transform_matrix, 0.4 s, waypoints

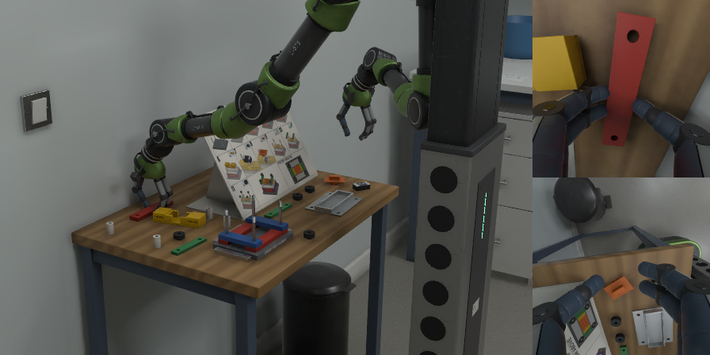R 348 -406 137, 0 0 -100, -100 6 0, 38, tips 0 -28 145, 12 27 146, -12 27 146. L 689 146 16, 0 -5 -100, 100 5 0, 24, tips 0 20 143, 12 -20 146, -12 -21 146. Base. Camera -677 1771 848, 49 -80 -34, -85 -52 0
right matrix: -0.063 -0.998 0.000 0.348 -0.998 0.063 0.005 -0.406 -0.005 0.000 -1.000 0.137; gripper: 0.038; thumb: 0.000 -0.028 0.145; index: 0.012 0.027 0.146; middle: -0.012 0.027 0.146
left matrix: -0.049 0.999 0.001 0.689 0.997 0.049 -0.054 0.146 -0.054 -0.001 -0.999 0.016; gripper: 0.024; thumb: 0.000 0.020 0.143; index: 0.012 -0.020 0.146; middle: -0.012 -0.021 0.146
base: 0.000 0.000 0.000

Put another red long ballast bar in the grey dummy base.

right matrix: -0.063 -0.998 0.000 0.347 -0.998 0.063 0.004 -0.406 -0.004 0.000 -1.000 0.137; gripper: 0.037; thumb: 0.000 -0.027 0.145; index: 0.012 0.026 0.146; middle: -0.012 0.026 0.146
left matrix: -0.053 0.999 0.003 0.689 0.997 0.053 -0.055 0.147 -0.055 0.000 -0.999 0.031; gripper: 0.009; thumb: 0.000 -0.005 0.131; index: 0.012 0.004 0.136; middle: -0.012 0.001 0.137
